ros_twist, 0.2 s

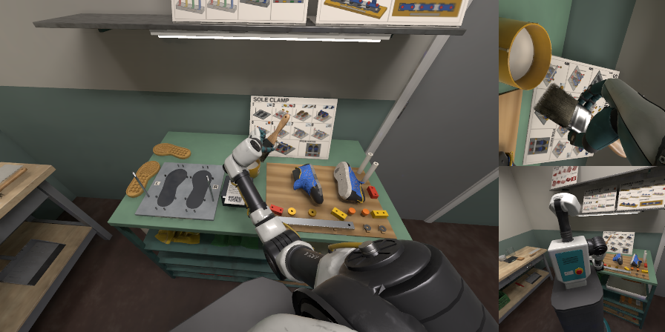R 557 -416 176, 3 -86 -51, 100 3 1, 45, tips 15 16 124, 23 76 126, 6 76 125, -10 43 56, -22 42 51. Base. Head -30 45. Camera 66 -44 670, 61 -35 -71, -50 -87 0

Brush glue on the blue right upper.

twist: {linear: {x: 0.161, y: 0.122, z: 0.004}, angular: {x: -0.09, y: 0.03, z: 0.47}}
gripper: {position: 0.030}
thumb: {thumb_x: 0.000, thumb_y: 0.000, thumb_z: 0.000}
index: {index_x: 0.000, index_y: 0.000, index_z: 0.000}
middle: {middle_x: 0.000, middle_y: 0.000, middle_z: 0.000}
ring: {ring_x: 0.000, ring_y: 0.000, ring_z: 0.000}
little: {little_x: 0.000, little_y: 0.000, little_z: 0.000}
cmd_vel: {linear: {x: 0.000, y: 0.000}, angular: {z: 0.00}}
head: {pan: 0.00, tilt: 0.00}
